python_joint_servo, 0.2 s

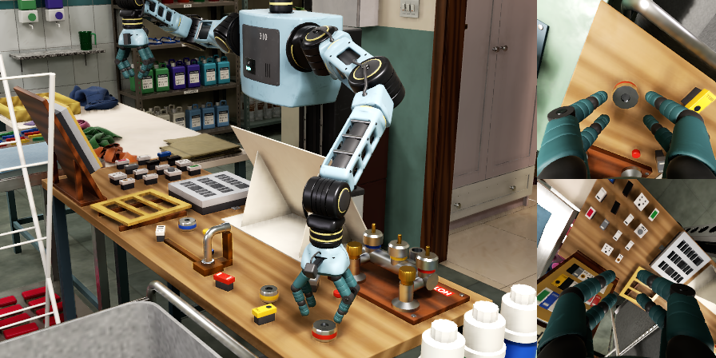R joints 142 100 -117 126 -82 115 74, 322 -399 355, 0 0 -100, -71 71 0, 27, tips 19 -22 131, 19 22 131, -19 22 131, -19 -22 131. L joints 60 82 -95 59 -73 58 -82, 348 646 60, -1 -1 -100, 59 -81 0, 48, tips 19 32 131, 19 -32 131, -19 -32 131, -19 32 131. Torso joints 845. Base. Camera 1011 1592 684, -47 -83 -31, -87 50 -1
right.servo_j([2.484, 1.749, -2.050, 2.192, -1.431, 1.999, 1.295])
right.gripper.move(0.027)
right.move_thumb(0.019, -0.022, 0.131)
right.move_index(0.019, 0.022, 0.131)
right.move_middle(-0.019, 0.022, 0.131)
right.move_ring(-0.019, -0.022, 0.131)
left.servo_j([1.040, 1.424, -1.663, 1.023, -1.279, 1.018, -1.426])
left.gripper.move(0.048)
left.move_thumb(0.019, 0.032, 0.131)
left.move_index(0.019, -0.032, 0.131)
left.move_middle(-0.019, -0.032, 0.131)
left.move_ring(-0.019, 0.032, 0.131)
torso.move(0.845)
base.move(0.000, 0.000, 0.000)

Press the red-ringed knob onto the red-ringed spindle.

left.servo_j([1.037, 1.408, -1.663, 1.001, -1.282, 1.009, -1.433])
left.move_index(0.019, -0.033, 0.131)
